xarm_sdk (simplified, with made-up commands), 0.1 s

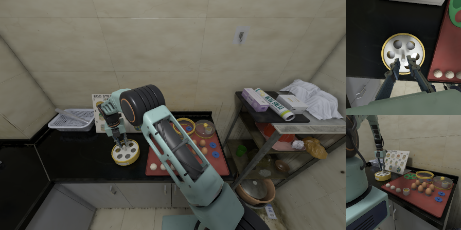R 482 430 116, 0 0 -100, 32 -95 0, 26. Base. Camera 5 133 763, 75 -2 -66, -2 -100 0
arm.set_servo_cartesian([481.7, 430.1, 116.0, 180.0, -0.2, 18.8])
arm.set_gripper_position(158)
base.move(0.0, 0.0, 0.0)

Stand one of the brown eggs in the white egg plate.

arm.set_servo_cartesian([481.3, 414.3, 141.3, 180.1, 0.1, 19.0])
base.move(-0.1, -0.2, 0.0)
